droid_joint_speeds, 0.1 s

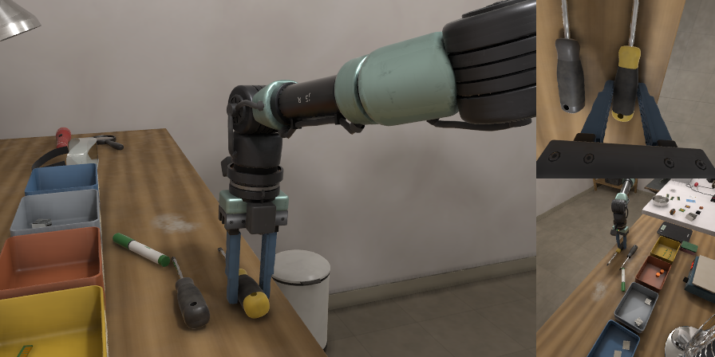R joints -30 82 105 102 105 76 13, 454 -152 917, 7 0 -100, -100 -1 -7, 33. Torso joints 661. Camera 618 420 1262, -30 -90 -30, -95 32 0

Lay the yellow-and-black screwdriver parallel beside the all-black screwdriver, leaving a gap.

[0.00, 0.00, 0.00, 0.00, 0.00, 0.00, 0.00, 0.40, 0.000]
